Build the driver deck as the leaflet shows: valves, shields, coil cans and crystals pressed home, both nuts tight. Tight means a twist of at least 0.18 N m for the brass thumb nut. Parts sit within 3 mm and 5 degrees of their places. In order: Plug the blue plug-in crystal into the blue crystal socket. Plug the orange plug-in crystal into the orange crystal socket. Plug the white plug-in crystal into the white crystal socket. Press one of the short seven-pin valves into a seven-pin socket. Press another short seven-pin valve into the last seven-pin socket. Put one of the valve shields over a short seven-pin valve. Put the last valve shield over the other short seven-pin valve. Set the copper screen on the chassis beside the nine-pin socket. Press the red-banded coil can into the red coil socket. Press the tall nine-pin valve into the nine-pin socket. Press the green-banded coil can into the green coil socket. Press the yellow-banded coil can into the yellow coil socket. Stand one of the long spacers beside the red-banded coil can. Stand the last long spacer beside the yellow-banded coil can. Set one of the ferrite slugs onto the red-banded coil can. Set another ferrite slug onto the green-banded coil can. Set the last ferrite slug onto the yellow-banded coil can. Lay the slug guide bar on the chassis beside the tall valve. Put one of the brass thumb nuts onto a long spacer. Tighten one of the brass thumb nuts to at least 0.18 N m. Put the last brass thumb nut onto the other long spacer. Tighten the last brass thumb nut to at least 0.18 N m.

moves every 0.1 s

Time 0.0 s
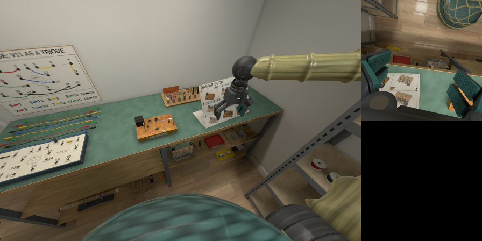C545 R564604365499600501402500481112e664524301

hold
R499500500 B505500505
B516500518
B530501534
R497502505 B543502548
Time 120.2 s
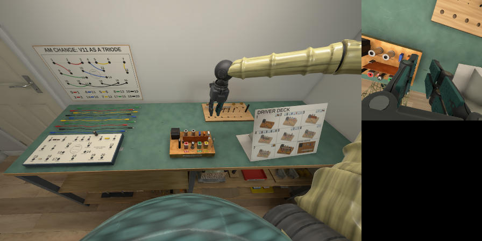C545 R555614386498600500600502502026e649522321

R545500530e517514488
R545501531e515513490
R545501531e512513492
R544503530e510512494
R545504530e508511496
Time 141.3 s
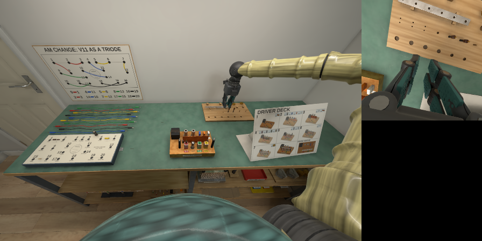C545 R584629421499600499600501502021e650533327

R535518537e494513513
R532524534e493514514
R528527529e492515515
R518526519e493513512
R508521509501500499500e495510509
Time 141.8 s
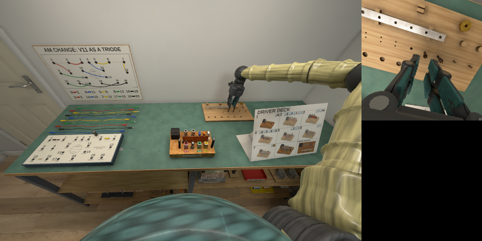C545 R599642436499600499600501502021e646540333

R502511503
hold
R499500499
hold
R499502500
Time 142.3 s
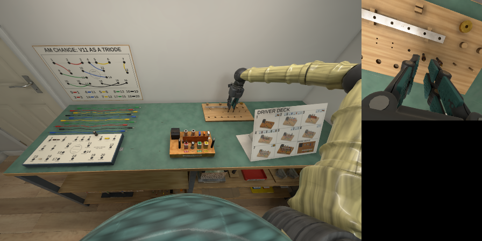C545 R599644436500600500600500502021e646542335

R500510499
R500518498
R500522498501501500500
R499520499
R499512499
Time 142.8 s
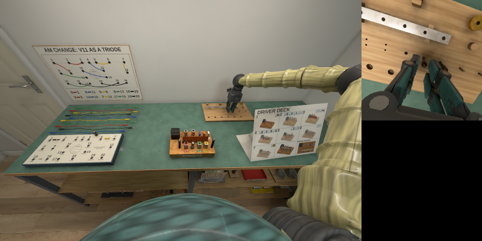C545 R599654436500600500600500501021e645545336

hold
hold
R499498499500500500479
hold
hold
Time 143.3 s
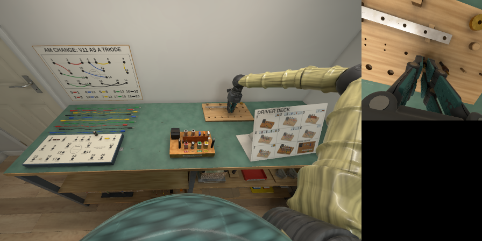C545 R599654436500600501600500501009e645545336

hold
R499498500
R499490500
R498481498e505495493
R493470490e509491488
R486464481
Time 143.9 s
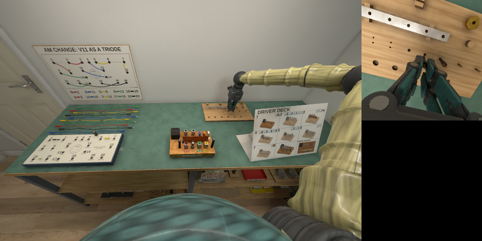C545 R598646434500600501600500501009e647542333

R478465473
R473471467
R471475464
R470478462e508489486
R469481461e508492487
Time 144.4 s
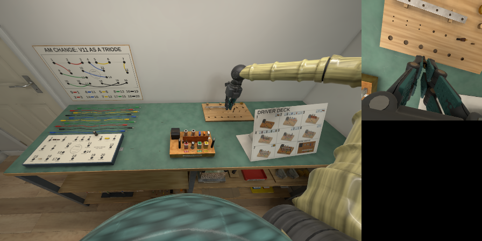C545 R584631417500600502600500501009e652534325

R469484460e506492489
R468485460e504491490
R468486460
R468488459
R467490459
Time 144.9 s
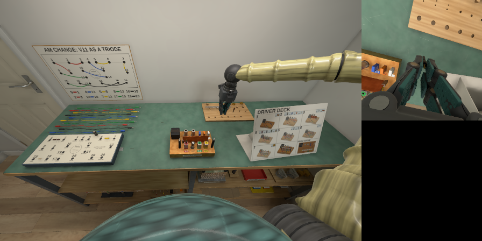C545 R567622395500600501600500501009e654528319

R467491459e498491498
R467492459e496492500
R467494458e493489502
R467496458e490487504
R467498458e487488507
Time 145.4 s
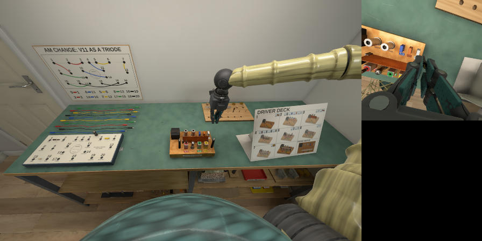C545 R550619373500600501600500502009e650522320

R467501458
R468504460
R470508463
R476512470
R483515478e485499514
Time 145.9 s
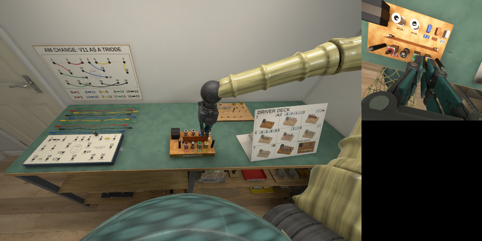C545 R534622352500600501600500502009e640515326

R489515487e491504512
R495513493
R497509496
R498505499
R499502500
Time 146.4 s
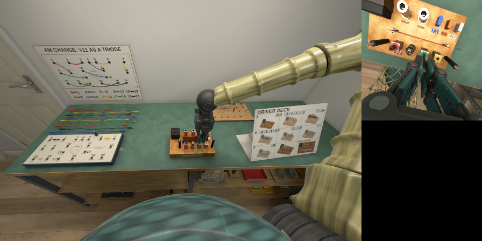C545 R531628349500600500600500502009e637516330

R500501500
hold
hold
R500505499500499500500
R501510499
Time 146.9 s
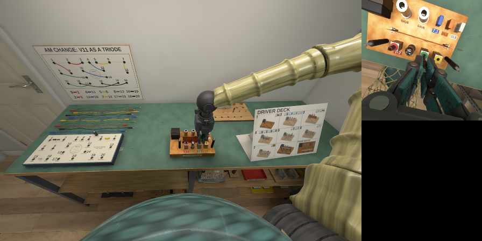C545 R531630348500600500600500502009e636516331

R501510499
R501508500
R500507500501500500500
R499507500
hold
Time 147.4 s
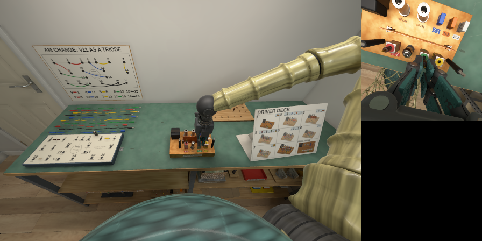C545 R531634348500600501600500502009e635518333

hold
hold
R500505499
R500510500
R499511500e499508506
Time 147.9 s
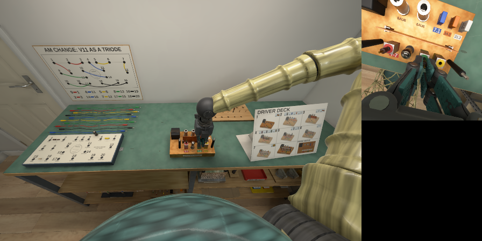C545 R531637348500600501600500502009e635519334

R500510500e500508505
R500506500e500504503
R499502499500499500510e500501501
Re500499500
R500500500500500500500
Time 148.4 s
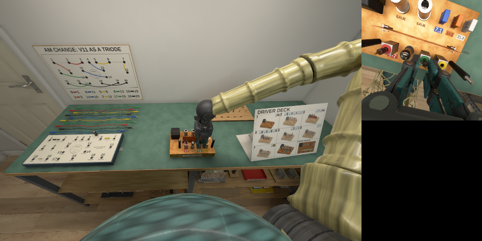C545 R531639348499600501600500503019e634521335

hold
R500498500
R500490500
R501481501
R507471508
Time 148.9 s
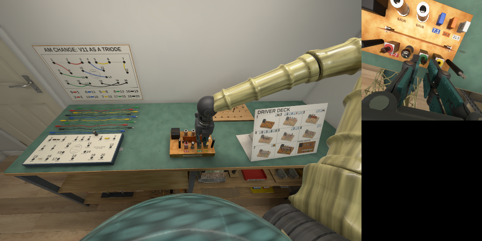C545 R532635349499600501600501503019e636519333

R515466517500500500503e522497477
R523470527e527504476
R530479534e526509478
R533486538e523511482
R534490539e519512486
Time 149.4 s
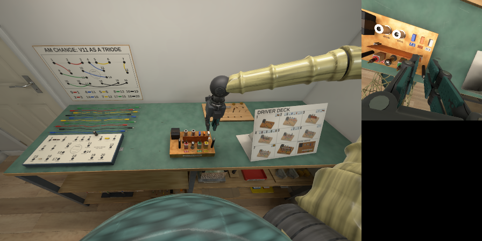C545 R547621366499600501600501503022e649521320

R534494540e515512489
R534497540e512512492
R535499540500500499500e510511494
R535501540e507510497
R535503540e505509499
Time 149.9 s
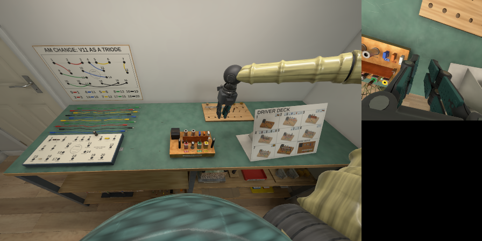C545 R566620388499600500600501503022e656528316

R535505540e503509501
R534507540e501507503
R534507540e499507506
R534508540e498507507
R534511539e496509510
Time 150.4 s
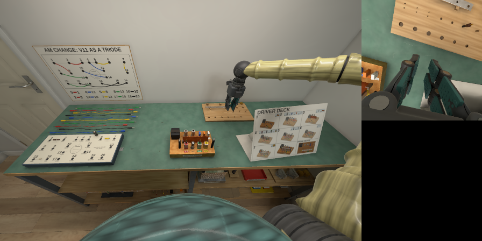C545 R585623409499600500600501503022e657532318

R533513539
R533515538
R533518538
R531520536
R528525533e490514518
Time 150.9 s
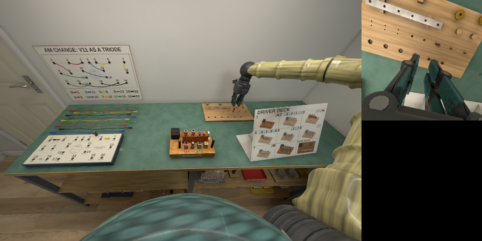C545 R603633430499600500600501503022e652537326

R524528528e491516517
R515526518e492513514
R507520508501500499500e495508508
R501510502e498504504
Re500502501
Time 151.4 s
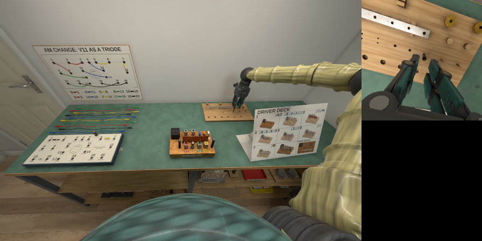C545 R609643436500600500600500503022e649543331

hold
R500500500
hold
hold
R499504499
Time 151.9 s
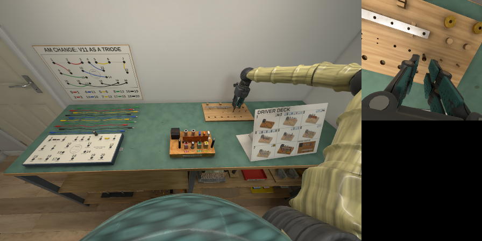C545 R609643437500600501600500503022e649543331

R500510499500501500500
R501517499
R501520499
R500518498
R500512499
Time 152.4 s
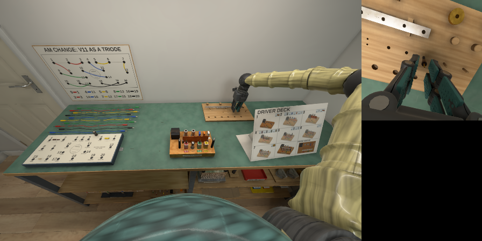C545 R609652436500600500600500502022e648545333

hold
hold
R499499499500500500478
hold
hold
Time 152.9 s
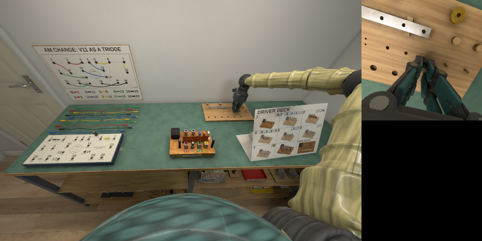C545 R609653436500600500600500502009e648546333

hold
R499498500
R499490500
R498481498
R492471490e509490487
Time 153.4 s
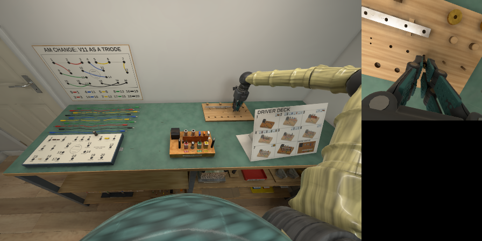C545 R609648435500600500600500502009e649544332

R484464481e512488483
R478465473
R473471467
R470476463
R469478462
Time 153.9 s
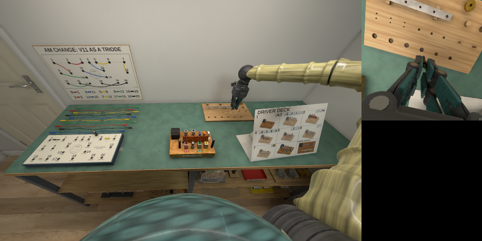C545 R596632419500600501600500502009e655537322

R469480461e509493485
R469483461e508495487
R468485460e507495488
R467486460
R467487460
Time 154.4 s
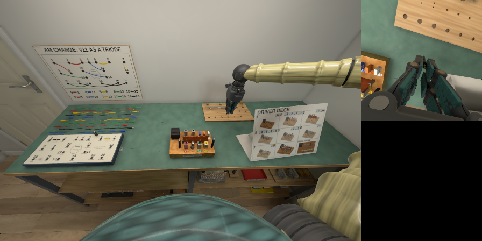C545 R580624400500600501600500502009e659533315

R467489459
R467491459
R467492458e499493497
R467493458e497493500
R467495459e495490502
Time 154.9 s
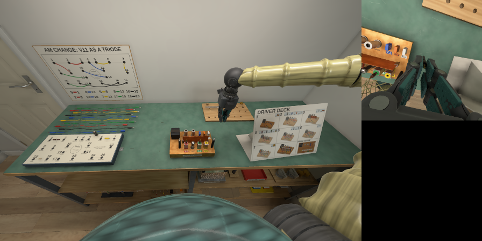C545 R561619375500600501600500502009e659528313

R466497459e491488505
R466500459
R468504460
R471508463
R476512470
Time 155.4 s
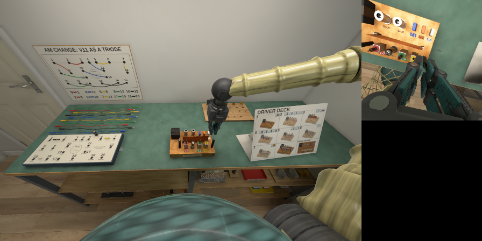C545 R545621354500600501600500502009e651520317

R482514478e488498513
R489514487e493503511
R494513492
R498509497
R499506499
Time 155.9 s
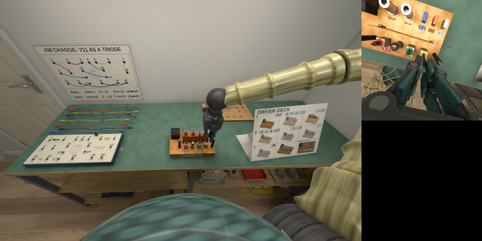C545 R540627349500600500600500502009e647520322

hold
hold
hold
R500506499501500500500
R501511498
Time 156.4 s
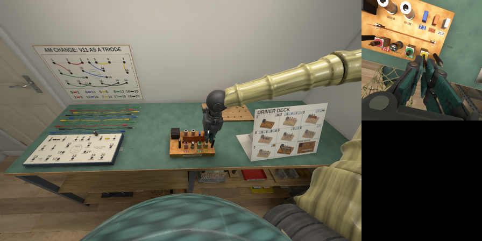C545 R540629349500600501600500502009e647521323

R501512499
R500510499
R500508500
R500507500
hold
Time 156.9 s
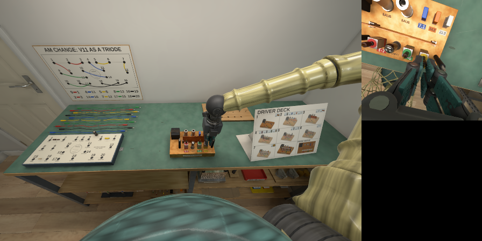C545 R541634349500600501600500502009e646522325

hold
hold
R499505499
R499510499
R499511500e501506505
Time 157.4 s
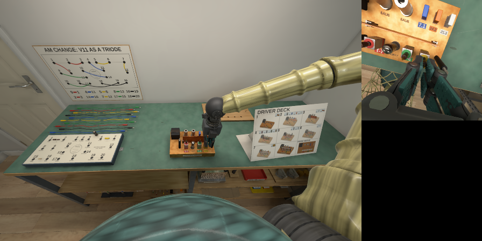C545 R541637349500600501600500502009e645523326

R499509500
R500506500
R500502500500499500510
hold
R499501499500500500500
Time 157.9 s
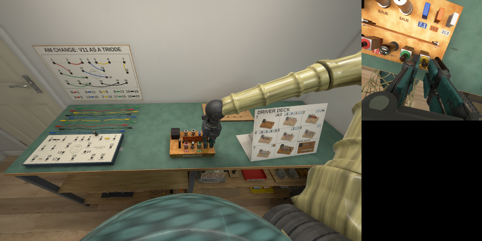C545 R541639349500600501600500503019e645525328

R499500500
R500497500
R500490500
R500481501500501500500
R502473508500504500500e509494487
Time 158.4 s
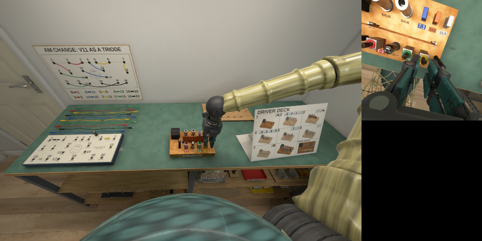C545 R541635349499600501600501502019e645523326

R506471517500508500500
R511476529500512500500
R515482538500516500513
R516488542500518500500
R516492543500518499500e501502501
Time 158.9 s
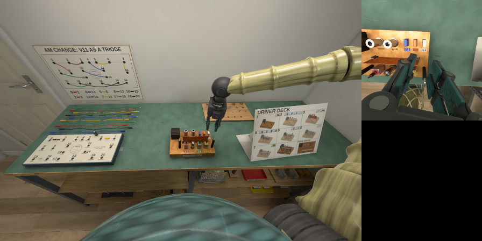C545 R548623368499600501597501474032e650521320

R516495543500518499500
R517498543500518500500
R517500543501517500500
R516501544501518499500e493501509
R516503543500518499500
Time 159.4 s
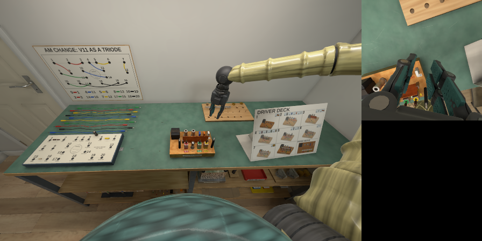C545 R558622392499600500582501443032e648522323

R516504543501518499500
R516505543501517500500
R516506543501517500500e489504514
R517508543501518499500e488507516
R516510543501518499500
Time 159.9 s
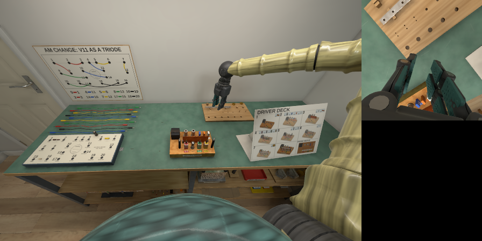C545 R567626416500600500559500419032e641524331

R516512542501518500500
R515512541501518500500
R515514541501518499500
R515517541501518499500e483513520
R515521539501518500500
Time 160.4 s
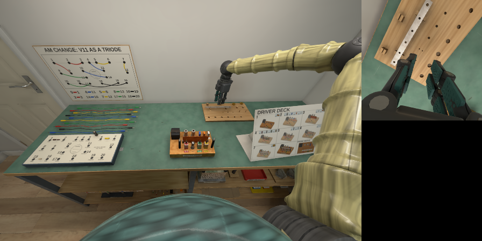C545 R575633436500600500531500405032e632529341

R514524536501517500500
R512529532501517499500
R509531526501516499500
R505528516501510499500
R502521506e497514506
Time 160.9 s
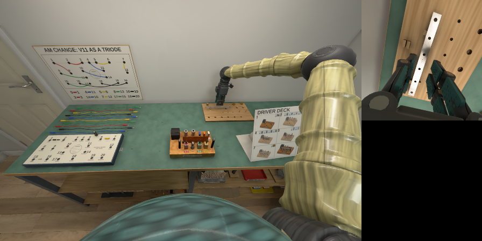C545 R581649452500600499503499400032e622539352

R500511501502501500500e502508501
hold
hold
hold
R500508499
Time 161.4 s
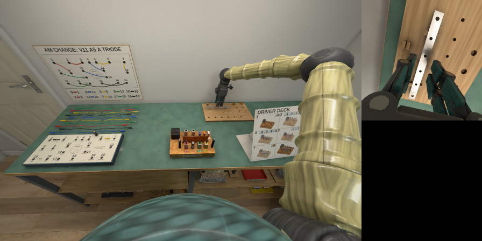C545 R581651453500600501502501400032e623540352

R501517498
R501520498
R500516499
R499509500
hold
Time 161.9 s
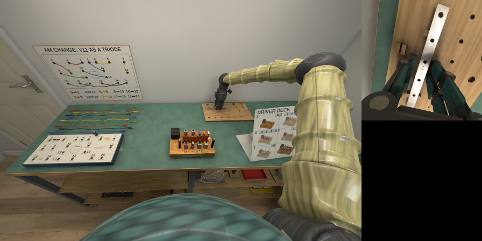C545 R582659452500600501502501400032e621544354

hold
R500499499500499500468
hold
hold
hold
